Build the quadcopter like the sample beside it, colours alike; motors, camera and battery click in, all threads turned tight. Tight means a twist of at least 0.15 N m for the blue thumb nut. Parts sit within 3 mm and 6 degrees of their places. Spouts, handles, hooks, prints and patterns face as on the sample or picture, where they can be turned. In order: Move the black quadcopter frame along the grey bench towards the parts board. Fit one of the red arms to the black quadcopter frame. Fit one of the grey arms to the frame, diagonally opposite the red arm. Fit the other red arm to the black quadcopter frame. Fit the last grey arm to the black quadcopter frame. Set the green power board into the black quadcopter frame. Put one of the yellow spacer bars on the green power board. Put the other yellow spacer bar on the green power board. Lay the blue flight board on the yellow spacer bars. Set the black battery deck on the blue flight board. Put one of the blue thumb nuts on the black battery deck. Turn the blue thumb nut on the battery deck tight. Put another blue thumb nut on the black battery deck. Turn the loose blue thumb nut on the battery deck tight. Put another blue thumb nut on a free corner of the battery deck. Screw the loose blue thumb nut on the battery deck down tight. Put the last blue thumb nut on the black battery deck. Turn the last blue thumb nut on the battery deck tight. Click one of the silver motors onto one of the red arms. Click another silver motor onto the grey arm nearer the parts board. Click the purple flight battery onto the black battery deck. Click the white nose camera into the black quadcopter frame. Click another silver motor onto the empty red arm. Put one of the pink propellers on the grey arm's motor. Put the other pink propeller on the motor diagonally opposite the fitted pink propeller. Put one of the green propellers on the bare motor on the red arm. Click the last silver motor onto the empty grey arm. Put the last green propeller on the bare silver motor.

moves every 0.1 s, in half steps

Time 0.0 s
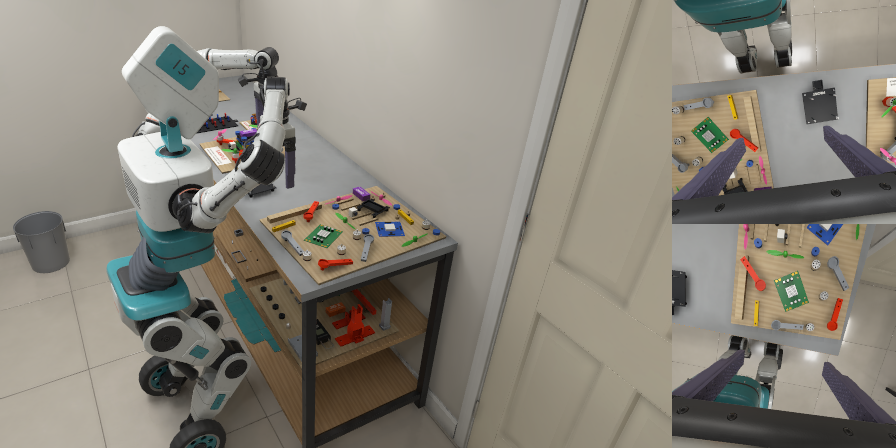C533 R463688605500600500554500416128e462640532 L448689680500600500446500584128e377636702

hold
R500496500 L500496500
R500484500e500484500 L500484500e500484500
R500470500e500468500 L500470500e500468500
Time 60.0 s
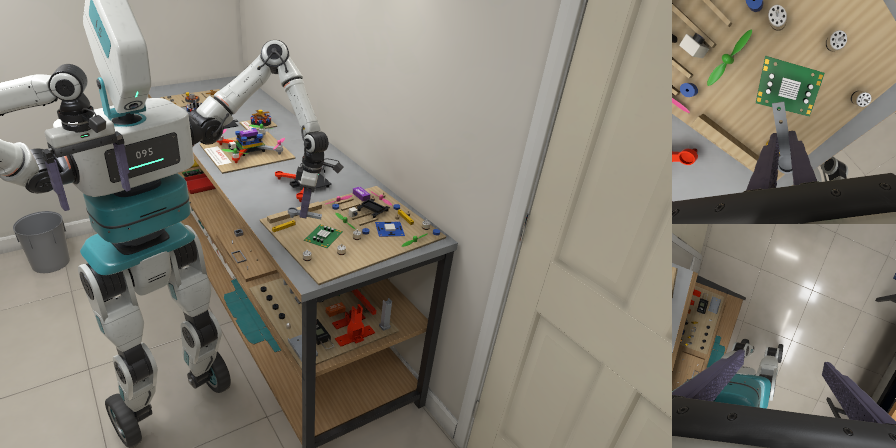C533 R368658516500600500426500432128e296610505 L480738633485599500496500400017e455618674

L512496535501462497500
L514496534501464497500
L514496534502464499500
L512496535502462499500
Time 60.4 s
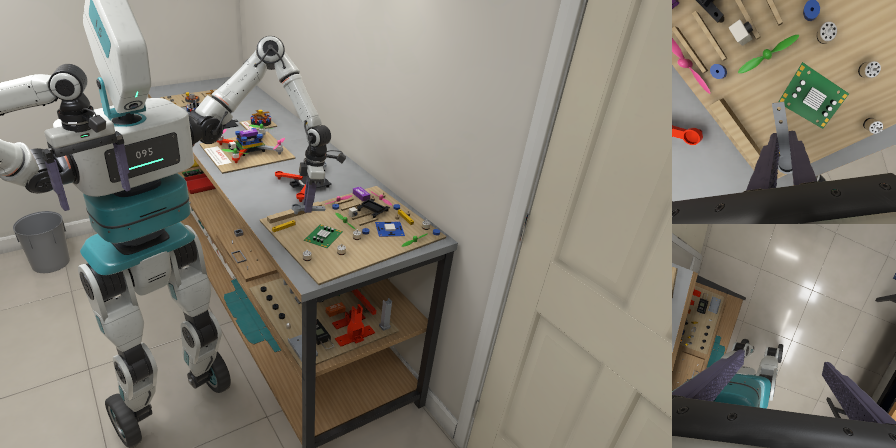C533 R368658516500600500426500432128e296610505 L483737641487599497524500403017e451616677

L514496534501462497500
L514496534501462497500
L512496535502462499500
L513496537502464499500
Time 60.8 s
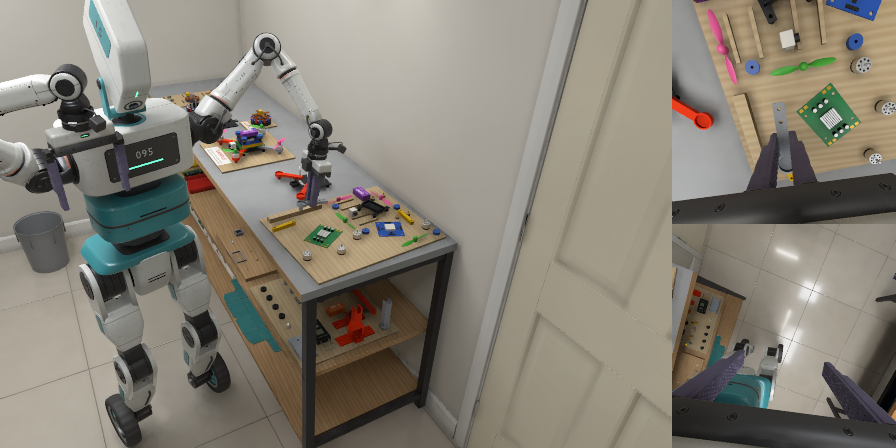C533 R368658516500600500426500432128e296610505 L485736649490599494551500414017e448614678

L515496536502464499500
L514496534502462499500
L512496535502462499500
L513496537503462498500
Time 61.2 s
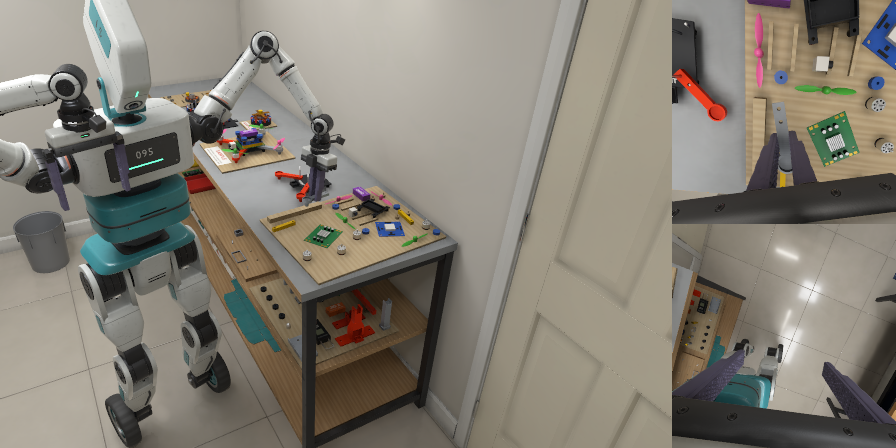C533 R368658516500600500426500432128e296610505 L488735655492599492571500430017e446613679

L513496537503464498500
L512496535502464499500
L514496534502462499500
L513496537503462501500
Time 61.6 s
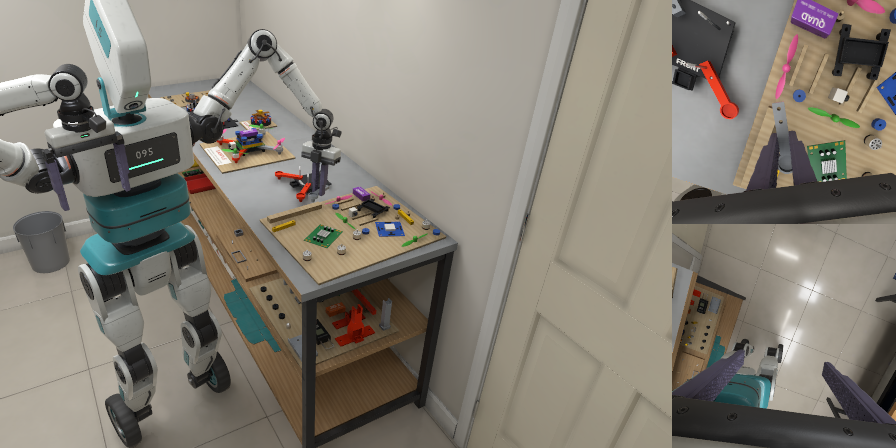C533 R368658516500600500426500432128e296610505 L491734663496600492588500452017e444611679

L513496537503462501500
L515496536502462499500
L513496537502462499500
L512496535502464499500
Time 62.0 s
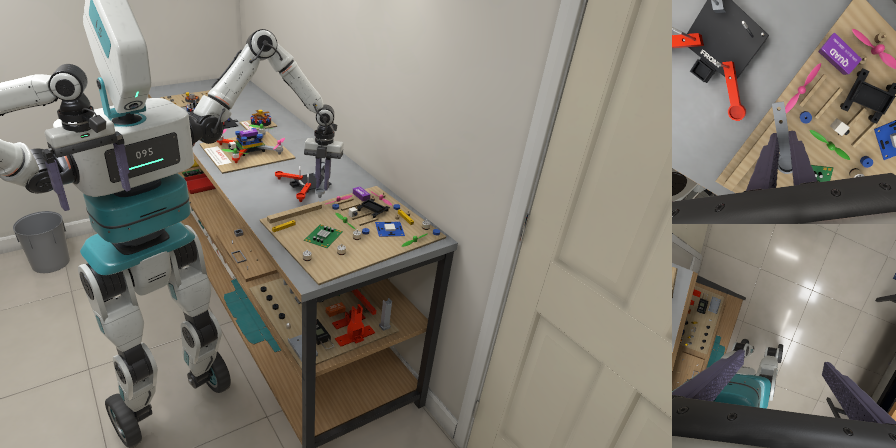C533 R368658516500600500426500432128e296610505 L494733671499600492598500480017e444611679

L512496535503464501500
L513496537503462501500
L513496537503462501500
L513496537503462501500
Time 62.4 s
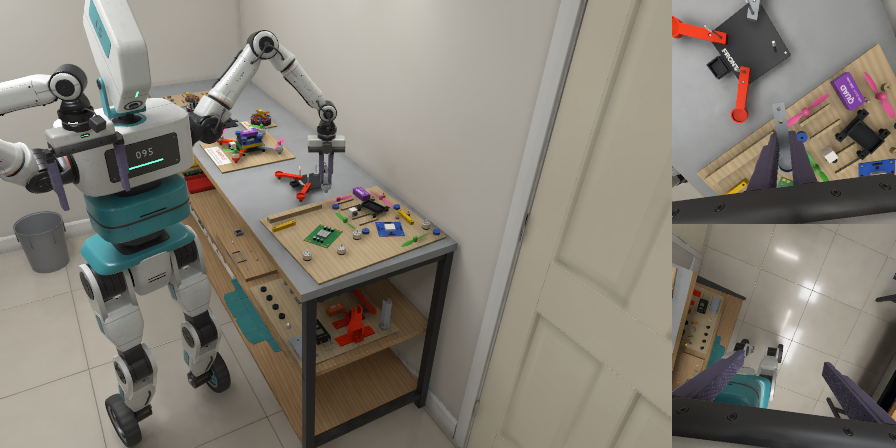C533 R368658516500600500426500432128e296610505 L497732680500600494599500512017e445611678

L512496535503464501500
L512496535502464499500
L512498538503462501500
L513496537503462501500
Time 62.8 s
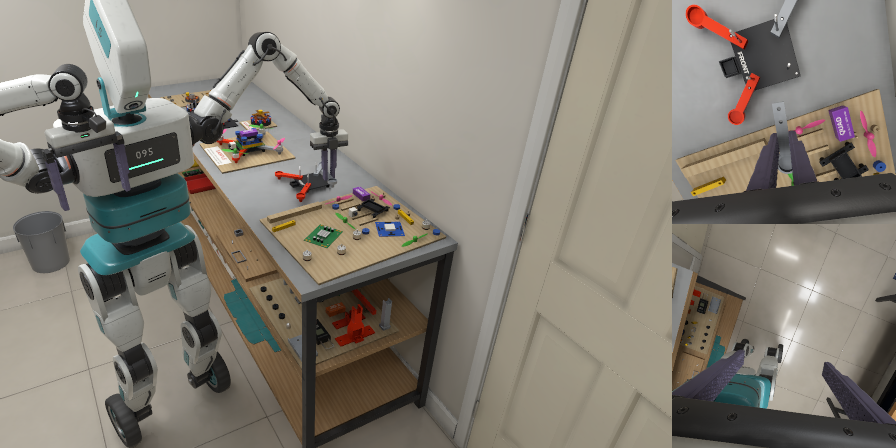C533 R368658516500600500426500432128e296610505 L500732688502600496592500539017e447612677

L512496535503462501500
L512496535501462502500
L511496536501464502500
L512496538503464501500
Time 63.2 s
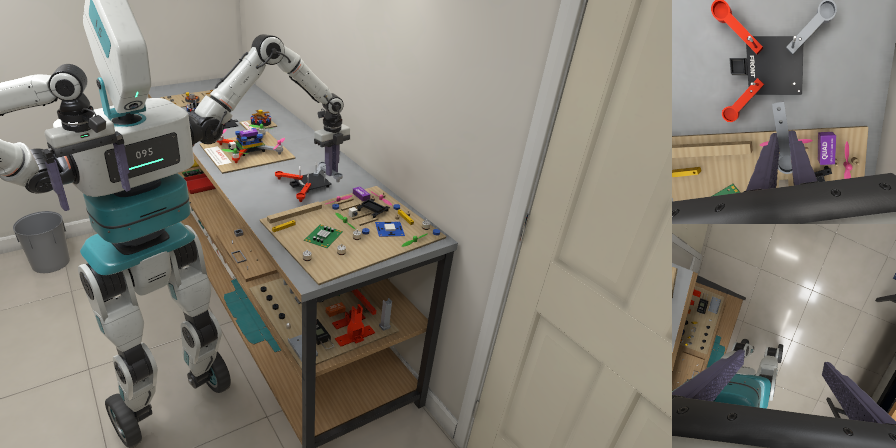C533 R368658516500600500426500432128e296610505 L503731696502600498577500564017e450614676

L513496537503462501500
L512496535501462502500
L512498535501462502500
L511496536501462502500
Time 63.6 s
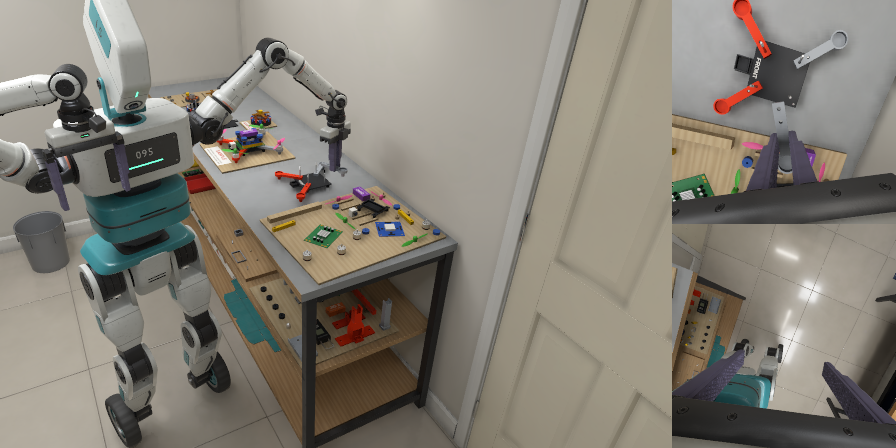C533 R368658516500600500426500432128e296610505 L505730704501600499555500583017e453617675

L511496536501464502500
L511496534501466502500
L510498529500470500500
L506498520502480499500
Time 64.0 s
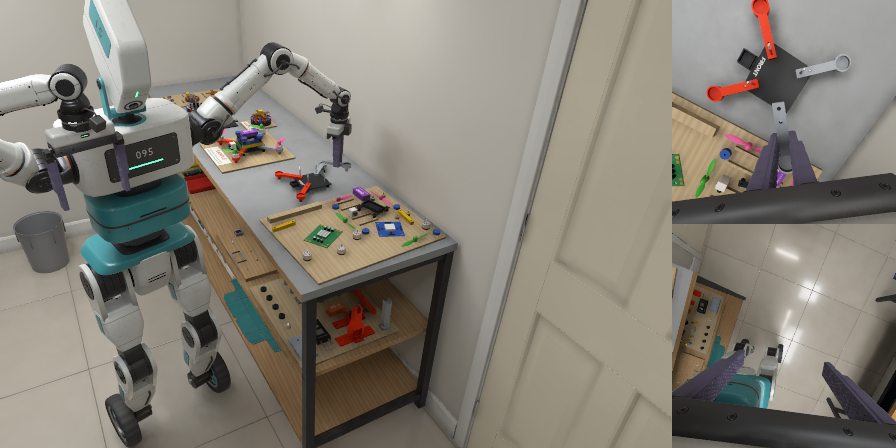C533 R368658516500600500426500432128e296610505 L508729711500600500535500594017e456620676

L504498512502488499500
hold
hold
hold
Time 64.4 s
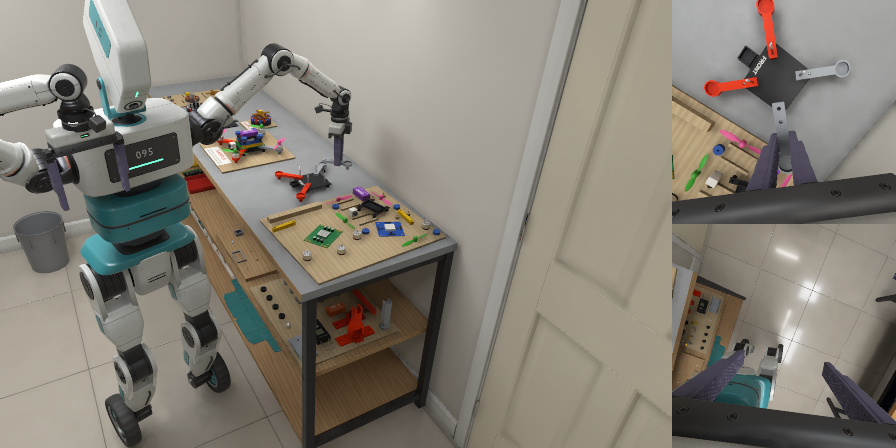C533 R368658516500600500426500432128e296610505 L508729713501600500527500596017e457621676

L500508500499500503500
L498514501
L498516501
L498514501
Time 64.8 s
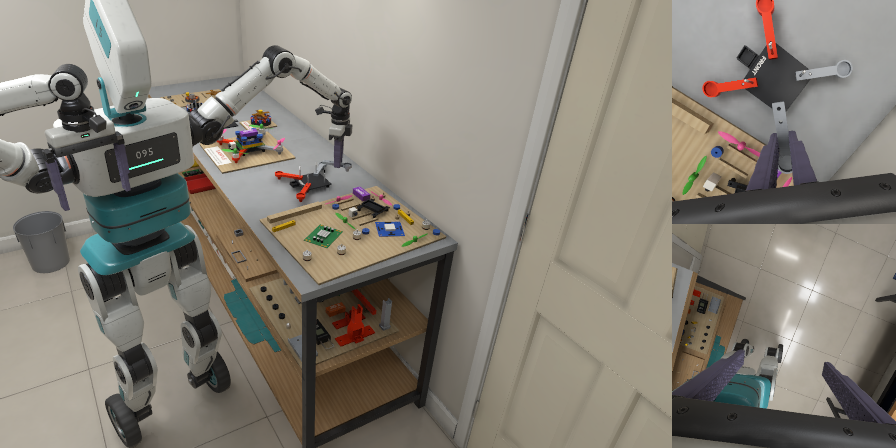C533 R368658516500600500426500432128e296610505 L508731713499600500527500596017e458623676

L499516498
L499518498
L500528500
L500538500
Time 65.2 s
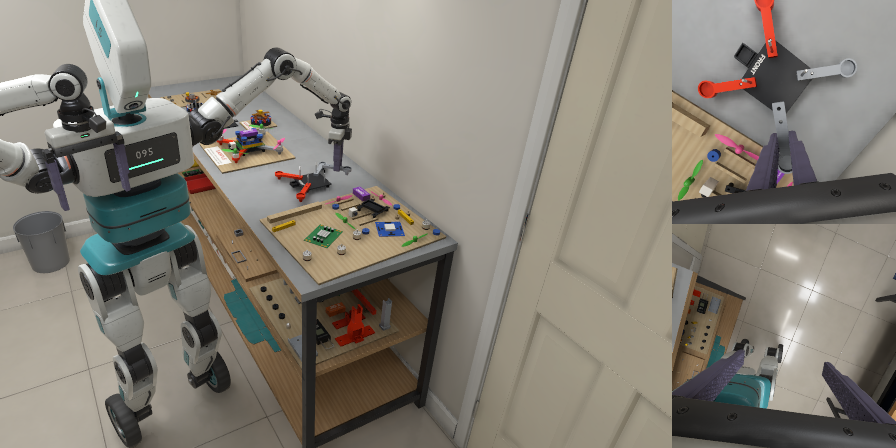C533 R368658516500600500426500432128e296610505 L508735713499600500527500596017e459625677

L500546500
L500546500
L500546500
L502542499
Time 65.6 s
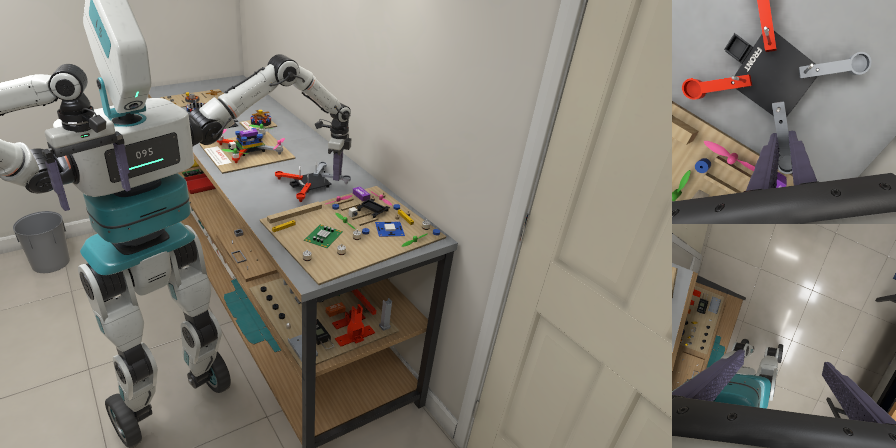C533 R368658516500600500426500432128e296610505 L508746713499600500527500596017e461631679

L501534502
L500522500
L500514500
L500510500
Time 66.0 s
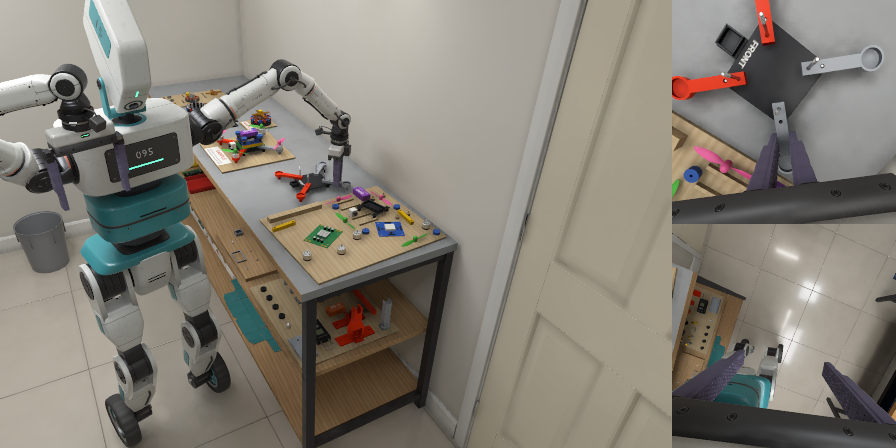C533 R368658516500600500426500432128e296610505 L508752713499600500527500596017e462635680

hold
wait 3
L500502500500500500531
hold
hold
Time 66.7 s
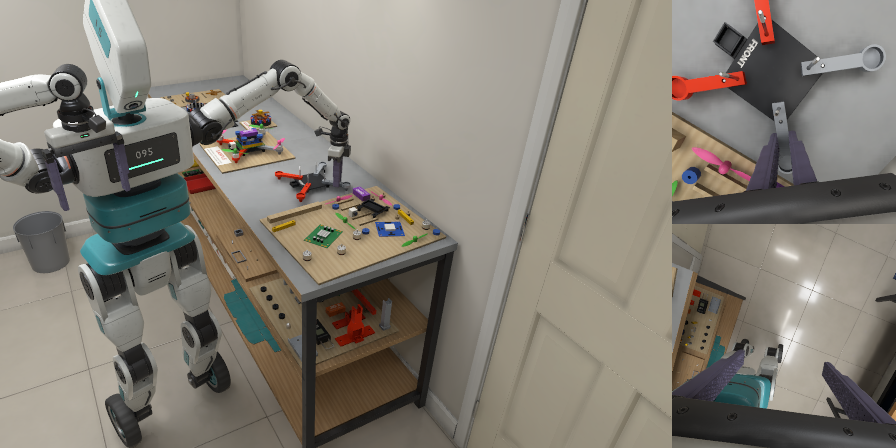C533 R368658516500600500426500432128e296610505 L508752713500600500527500596023e462635680

hold
L500500500
hold
hold
hold
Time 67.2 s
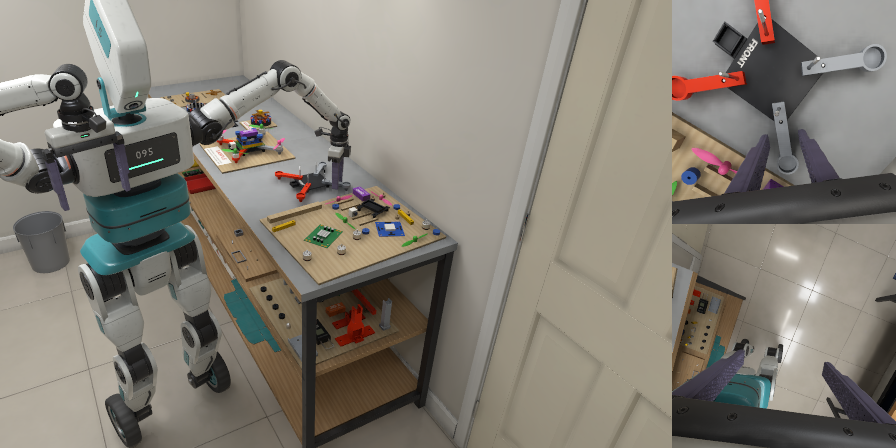C533 R368658516500600500426500432128e296610505 L508752713500600500527500596048e462635680

L500488500
L499476496500502500500
L498464480500510500500
L495460465500520500500
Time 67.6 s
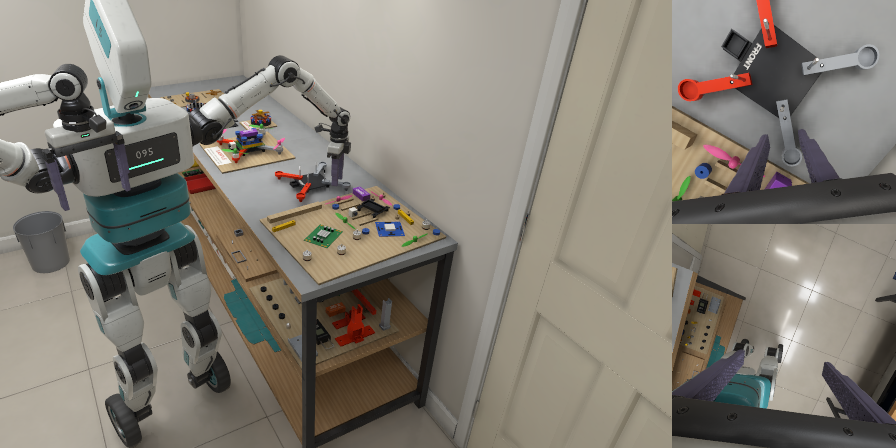C533 R368658516500600500426500432128e296610505 L508747710500600500532500595048e461631679

L494470449500530500500
L491490438500536500500
L492500435500538500500
L493502437498538501500
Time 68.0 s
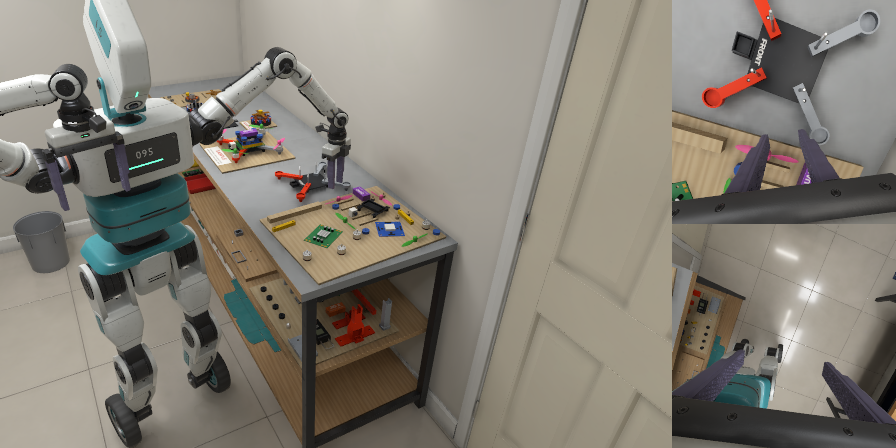C533 R368658516500600500426500432128e296610505 L506744697500600500556500583048e459623674

L492502435498538501500
L492502435500538500500
L492502435500538500500
L492502435498538501500e495488489
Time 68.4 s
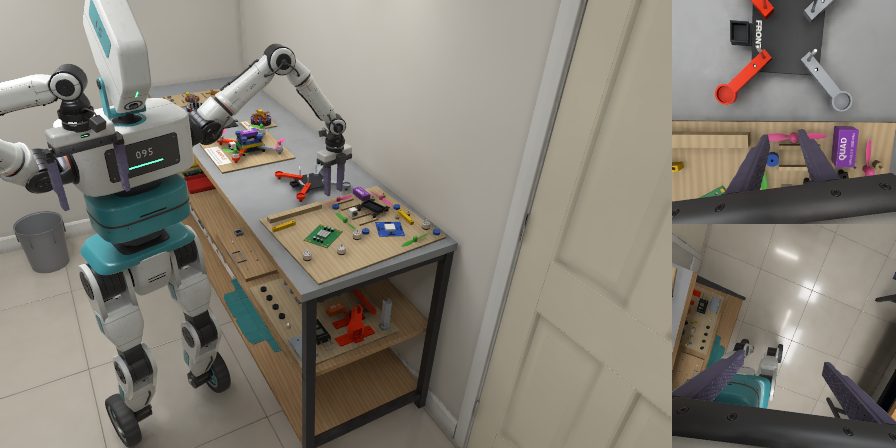C533 R368658516500600500426500432128e296610505 L504744685500600500575500566048e459619670

L492502435498538501500e496488491
L493500434499538498500
L492502435500538500500
L492502435500536500500
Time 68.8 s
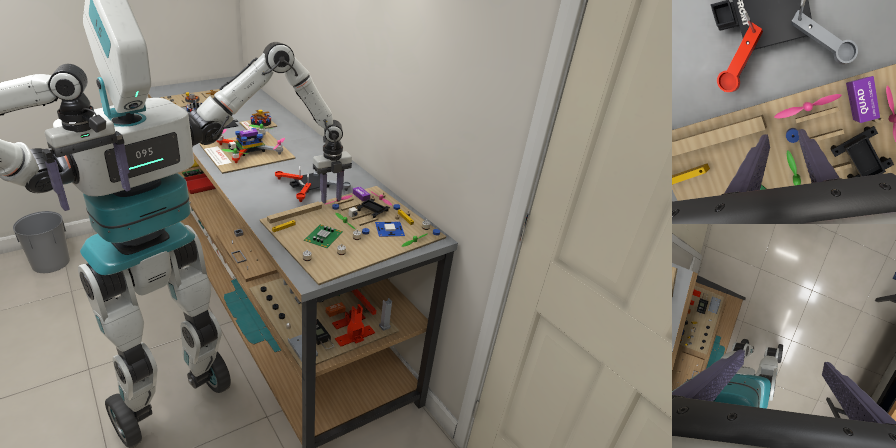C533 R368658516500600500426500432128e296609505 L503745670500600500591500541048e459616666

L492502435498536501500
L493502437498538501500
L493502437500538500500
L492502435499538498500
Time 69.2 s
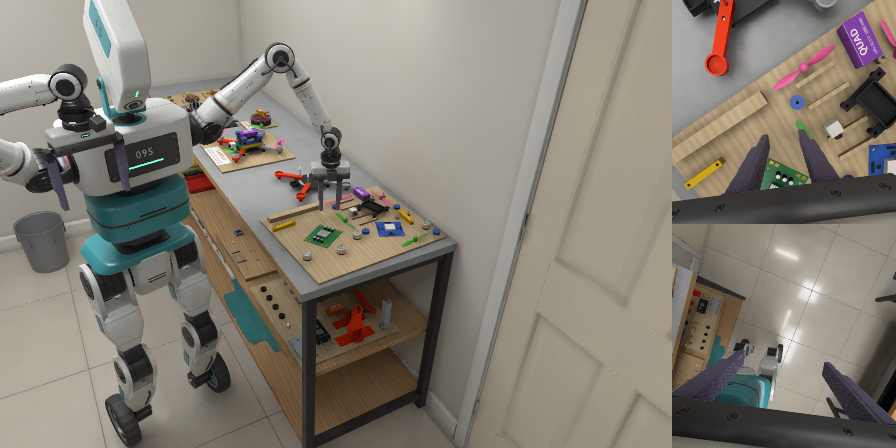C533 R368658516500600500426500432128e296610505 L501745655500600501599500511048e460615660

L491500434498538501500
L492500435498538501500
L492502435500538500500e505502482
L492502435499536498500e505506494
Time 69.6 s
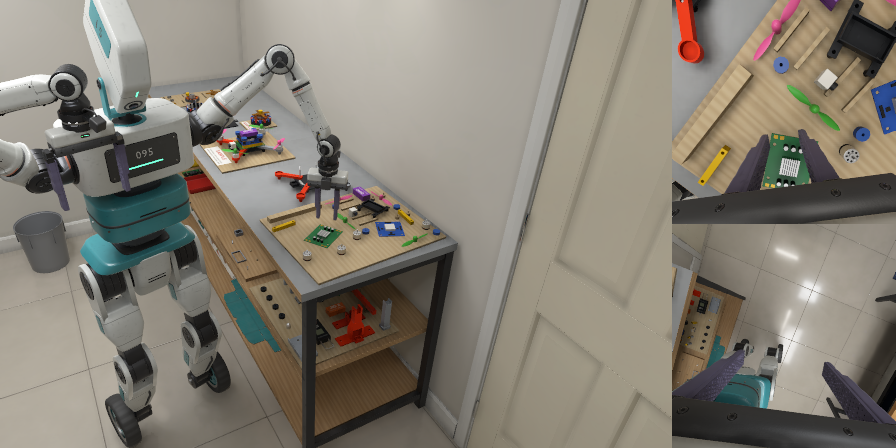C533 R368658516500600500426500432128e296610505 L499746640500600501598500481048e461615655

L490502436498536501500e507510503
L492502440498536501500e510514508
L495502450500530500500e510514508
L495502462499522498500
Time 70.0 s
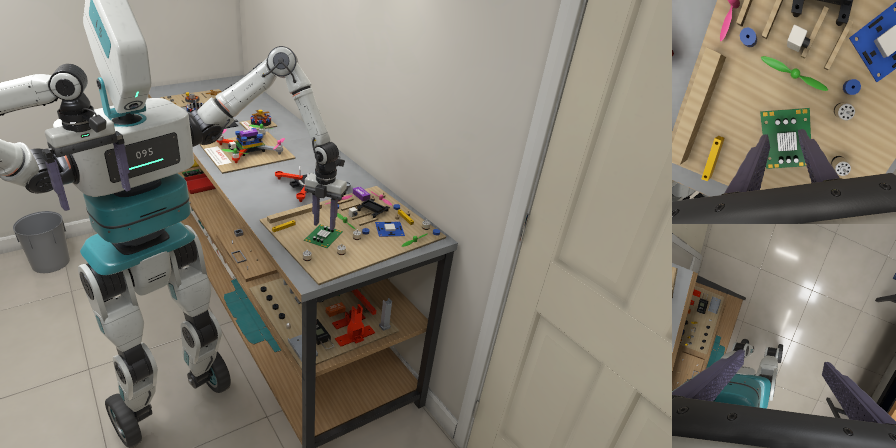C533 R368658516500600500426500432128e296610505 L497746629500600500592500460048e463617655

L497500475500514500500
L500498486498508501500e503506508
Le502506513
hold
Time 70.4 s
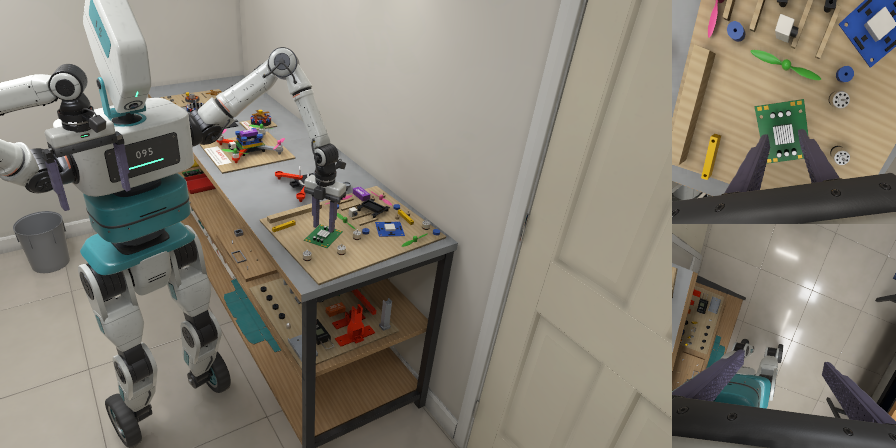C533 R368658516500600500426500432128e296610505 L497746626500600500588500453048e464618656

hold
hold
L500510500
L498522501
L498528501
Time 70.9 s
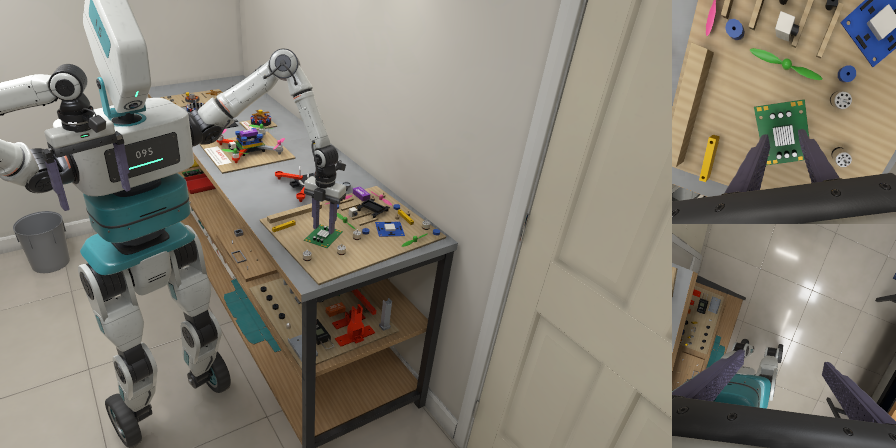C533 R368658516500600500426500432128e296610505 L497748626499600500589500454048e465619655

L500526500
L500520500
L500512500
hold
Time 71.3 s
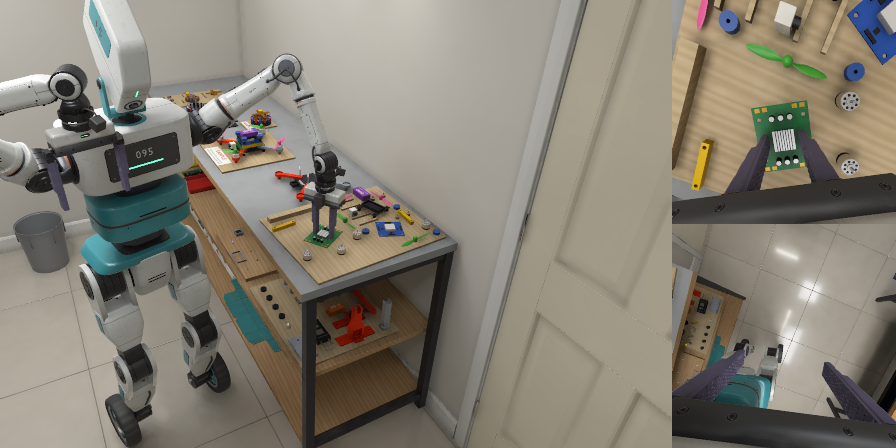C533 R368658516500600500426500432128e296609505 L497753626499600500589500453048e467622654

hold
L500500500
hold
L500500500502500499460
L500500500502500499460
L500500500500500500460
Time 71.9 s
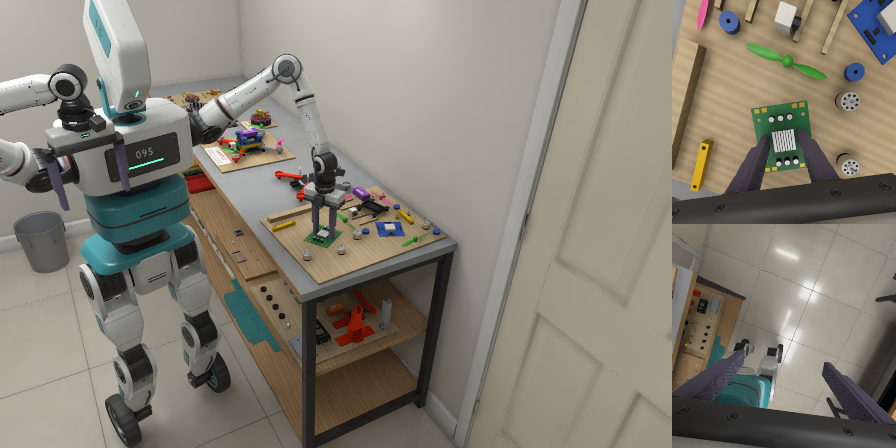C533 R368658516500600500426500432128e296609505 L497753626500600500589500454046e467622653

L500500500500500500460
L500500500500500500490
L500500500500500500490
L500500500500500500490
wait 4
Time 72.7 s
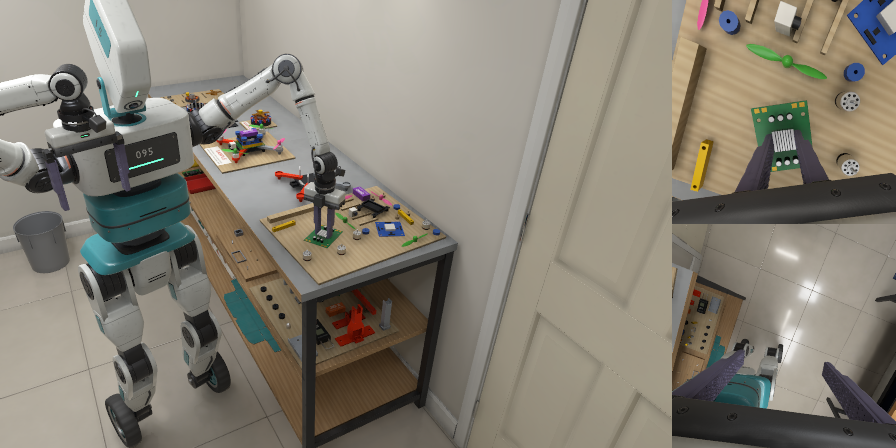C533 R368658516500600500426500432128e296609505 L497753626500600500589500454033e467622653

L500490500
L500476500
L498454504
L497438514500502500500
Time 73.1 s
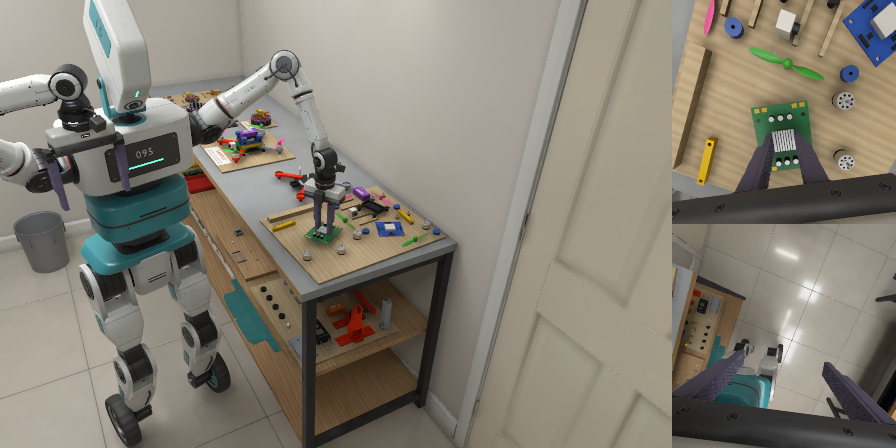C533 R368658516500600500426500432128e296609505 L497749626500600500589500453033e464618655

L492442545500508500500
L482458576500514500500
L475474595500518500500
L474486600501520502500
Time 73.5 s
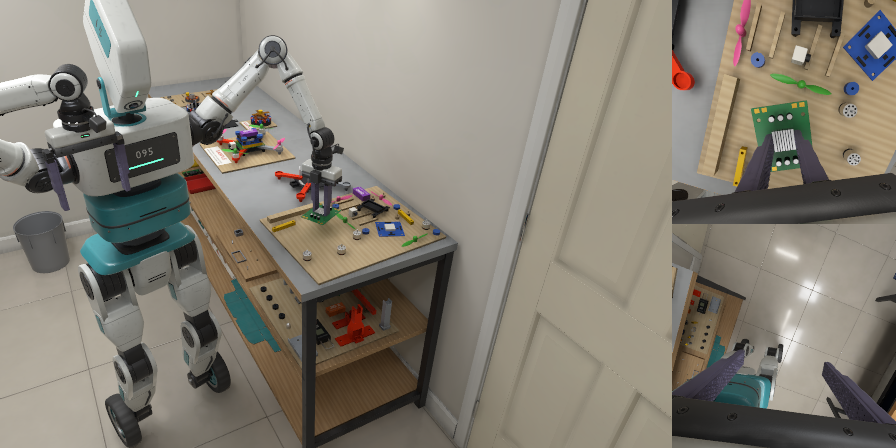C533 R368658516500600500426500432128e296610505 L493738640501600499584499446033e453612669

L476490602501520502500
L474490603503518501500
L475490605503518501500
L475490605503518501500
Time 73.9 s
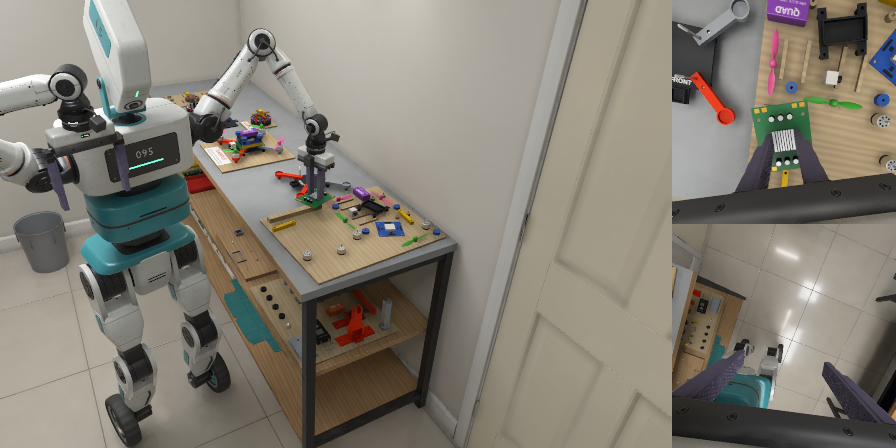C533 R368658516500600500426500432128e296610505 L489736660500600499576499435033e442611682

L477490604500518500500
L477490604502520499500
L474490603503520501500
L474488603503518501500e447514539
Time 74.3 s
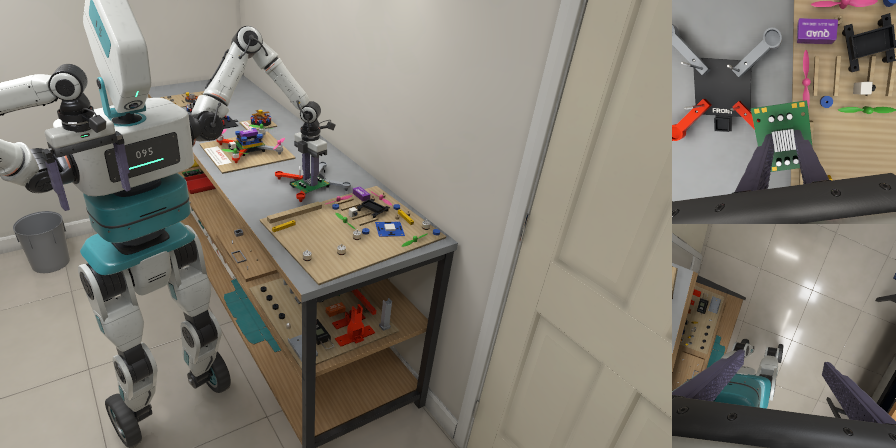C533 R368658516500600500426500432128e296610505 L483734682501600499566499425033e430613692

L476488602501518502500
L476490599501518502500
L480492587502516499500
L484494572502514499500
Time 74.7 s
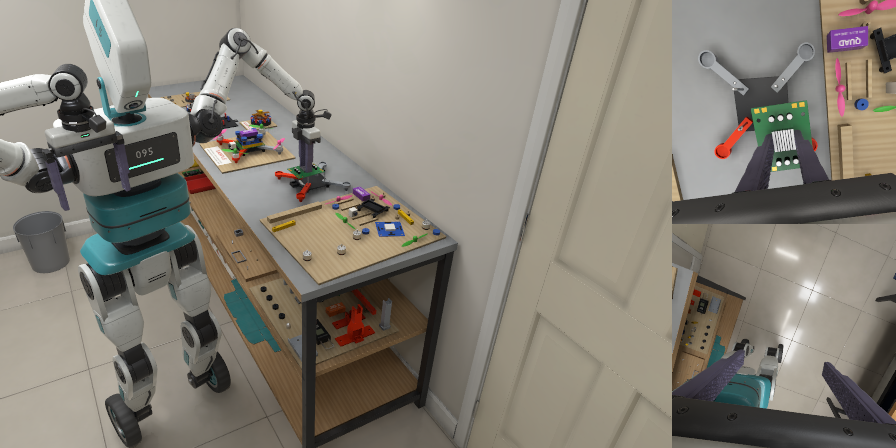C533 R368658516500600500426500432128e296610505 L478732704500600499556499417033e419617699

L488494552501510502500
L493494536501506502500
L496496522502504499500
L498498511502502499500
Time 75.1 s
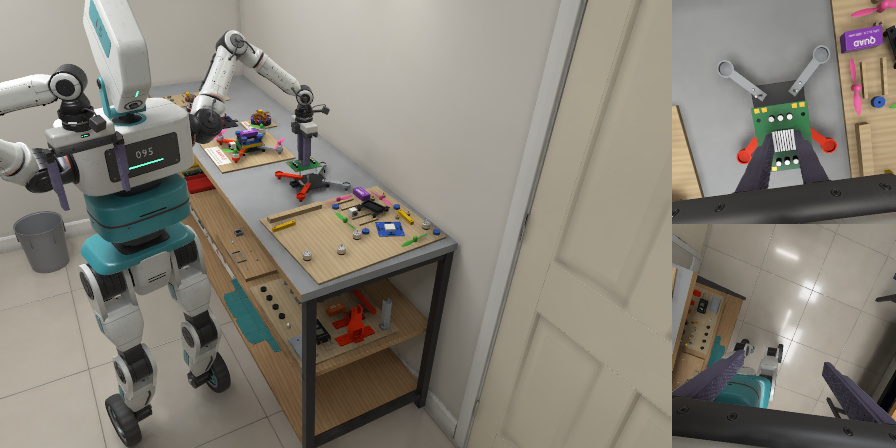C533 R368658516500600500426500432128e296610505 L475731715500600500550500413033e416619701

L498500504
hold
hold
hold
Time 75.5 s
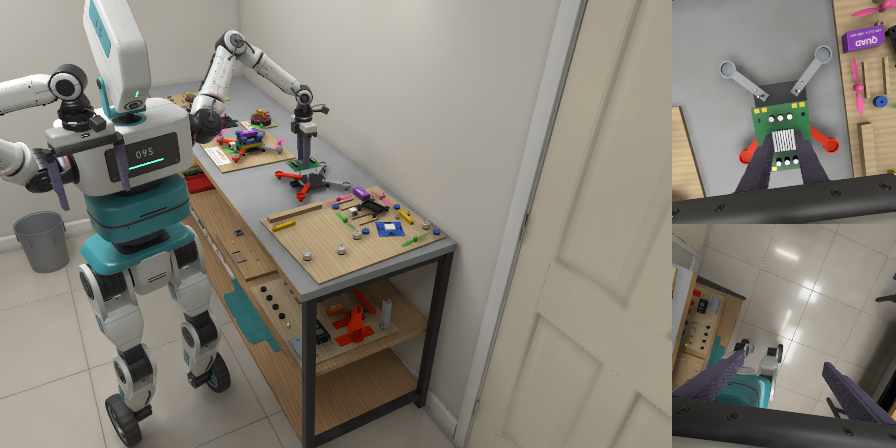C533 R368658516500600500426500432128e296609505 L475731716500600500549500413033e416619701

L508502504
L518504509
L530508516
L537512518
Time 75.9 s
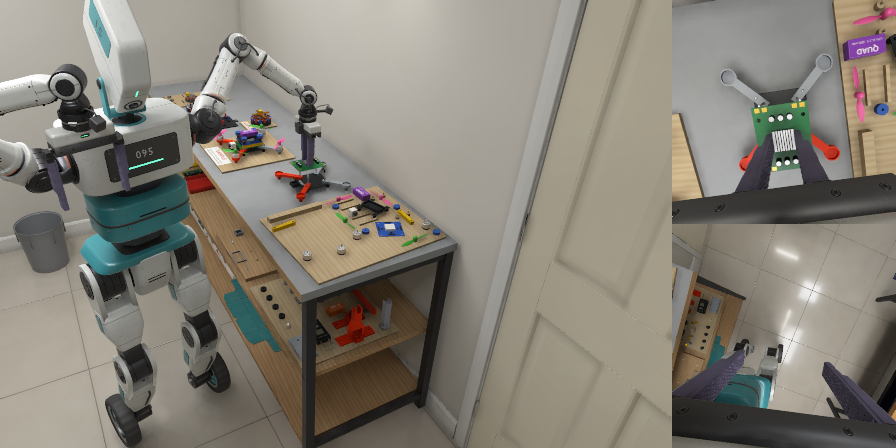C533 R368658516500600500426500432128e296609505 L480732718500600500549500413033e419621702

L530514516
L520514511
L506512505
L501512502
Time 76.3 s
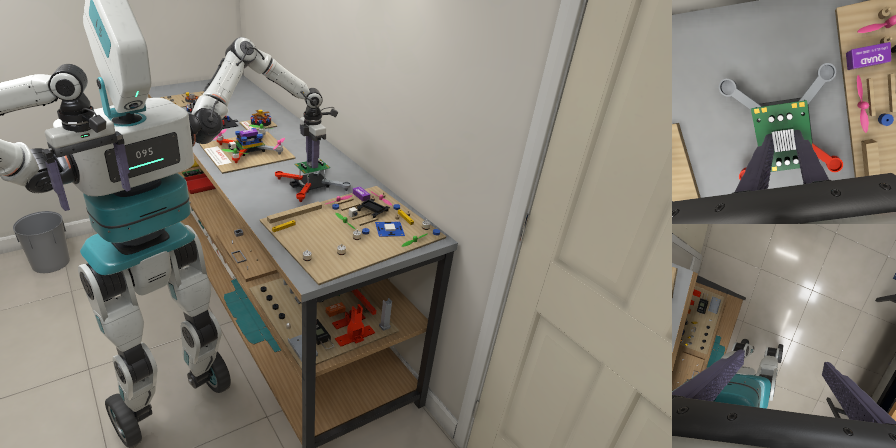C533 R368658516500600500426500432128e296609505 L483735720500600500549500413033e423625703

L500514500
L500514500
L500510500
L500508500
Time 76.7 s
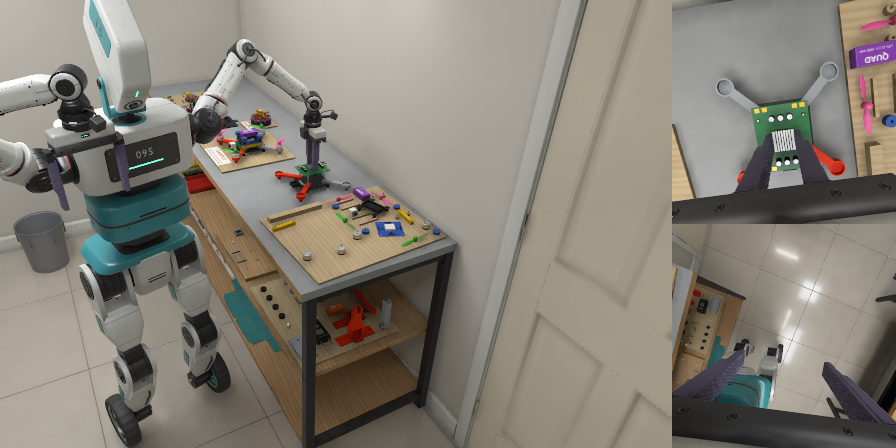C533 R368658516500600500426500432128e296609505 L483738720500600500549500413033e424626704

hold
hold
hold
L500508500
L500518500
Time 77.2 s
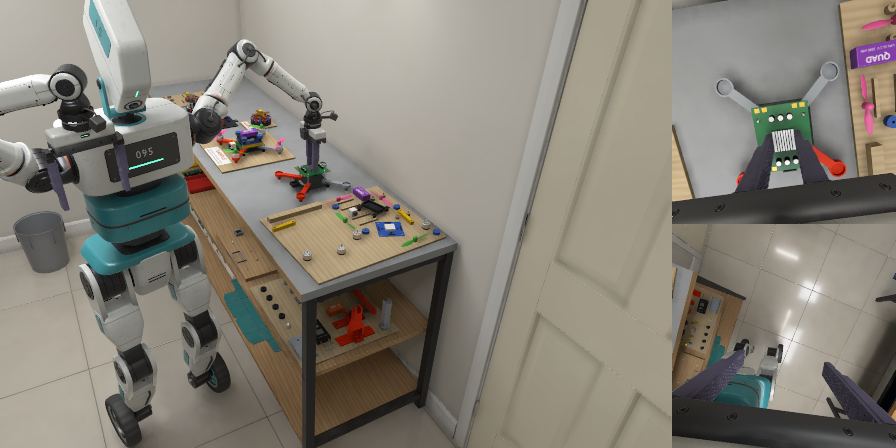C533 R368658516500600500426500432128e296609505 L483739720500600500549500413033e425627704

L500528500
L500534500e507520507
L500534500
L500526500
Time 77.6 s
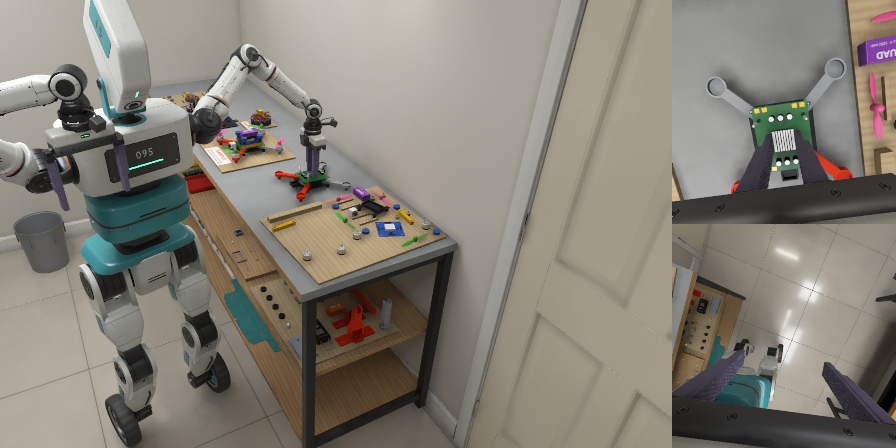C533 R368658516500600500426500432128e296610505 L483746720500600500549500413033e427630705

L500516500
L500508500
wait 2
L500502500500500500510
L500502500500500500509
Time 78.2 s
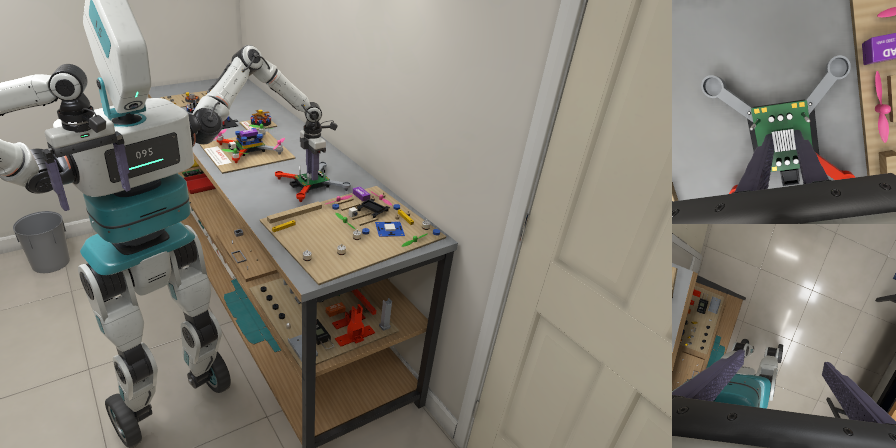C533 R368658516500600500426500432128e296610505 L483748720500600500549500413033e428632705

hold
hold
hold
hold
hold
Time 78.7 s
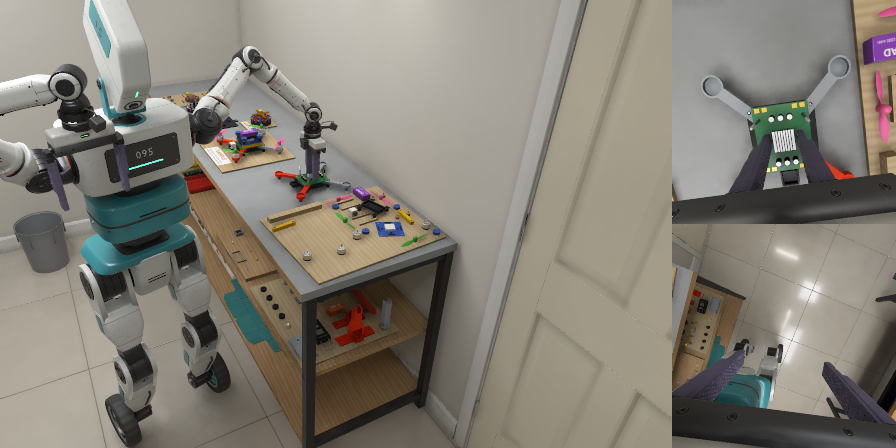C533 R368658516500600500426500432128e296610505 L483748720500600500549500413042e428632705

hold
L500490500
L500476500
L500456500
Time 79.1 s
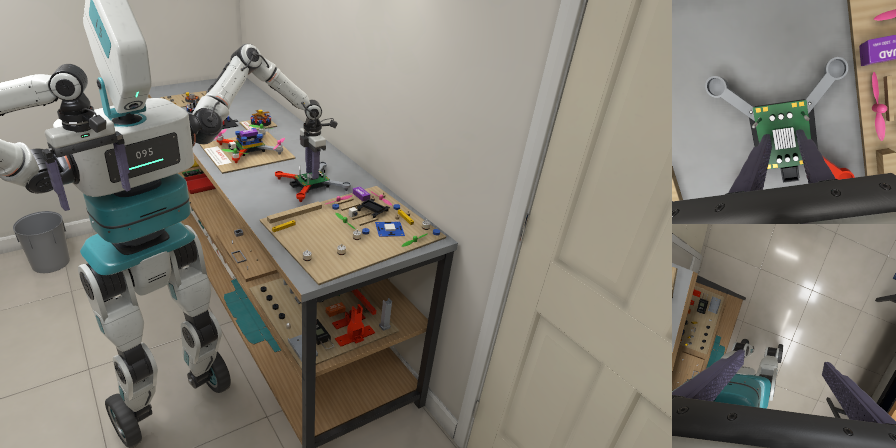C533 R368658516500600500426500432128e296610505 L483745720500600500549500413042e427630705

L500440493
L490440468
L484452438500498500500
L481478416500496500500
